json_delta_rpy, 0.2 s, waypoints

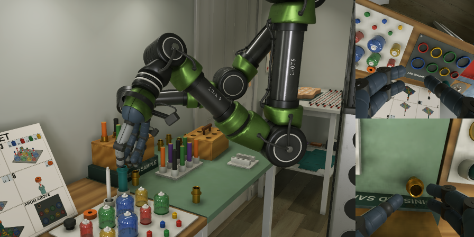R 585 16 87, -1 10 -99, -4 99 10, 31, tips 0 -25 145, 12 24 146, -12 24 147. L 363 451 284, 27 8 -96, -10 99 5, 25, tips 0 21 145, 12 -21 146, -12 -20 146. Base. Camera -18 1077 554, 37 -89 -25, -92 -39 0

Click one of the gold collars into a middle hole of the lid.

{"right": {"position": {"x": 3.4, "y": 1.9, "z": -11.4}, "rotation": {"roll": 0.1, "pitch": -0.3, "yaw": -1.3}, "thumb": {"thumb_x": 0.0, "thumb_y": -0.1, "thumb_z": 0.0}, "index": {"index_x": 0.0, "index_y": 0.1, "index_z": -0.1}, "middle": {"middle_x": 0.0, "middle_y": -0.3, "middle_z": -0.1}}, "left": {"position": {"x": -1.0, "y": -0.1, "z": 0.4}, "grip": 0.19, "thumb": {"thumb_x": 0.0, "thumb_y": 0.2, "thumb_z": -0.1}, "index": {"index_x": 0.0, "index_y": -0.1, "index_z": -0.1}, "middle": {"middle_x": 0.0, "middle_y": -0.1, "middle_z": -0.1}}, "base": {"forward": -0.1, "left": 0.1, "turn_left": 0.0}}
